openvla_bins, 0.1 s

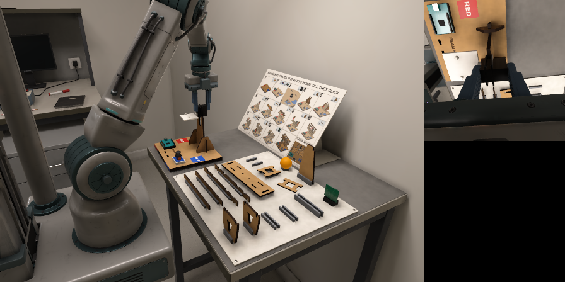R -37 -125 1027, 0 90 43, 91 -18 37, 37. Base. Camera 1370, -1 -90 -43

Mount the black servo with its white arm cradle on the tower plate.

128 130 129 128 128 128 63 128 128 128
